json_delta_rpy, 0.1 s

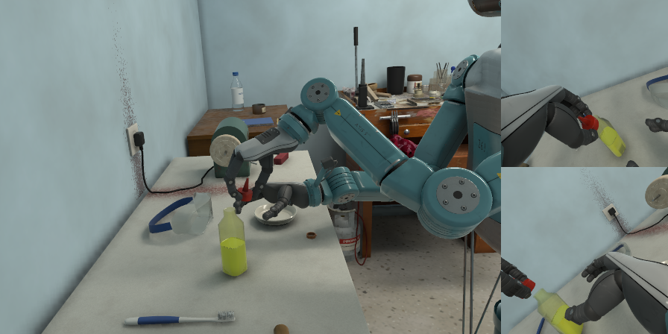R 677 68 95, 61 77 -16, 79 -62 4, 65, tips 15 7 125, 21 87 126, 4 87 125. L 685 146 169, 29 -4 -96, -85 -48 -23, 22, tips 15 -26 124, 24 -65 126, 6 -63 125. Camera 625 863 453, 6 -95 -31, -100 -4 -7

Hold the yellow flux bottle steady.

{"right": {"position": {"x": 3.6, "y": 11.5, "z": -3.5}}, "left": {"position": {"x": 6.6, "y": 2.2, "z": -1.6}, "rotation": {"roll": -0.2, "pitch": 1.5, "yaw": 2.3}, "grip": 0.08, "thumb": {"thumb_x": 0.0, "thumb_y": -1.0, "thumb_z": 0.0}}}
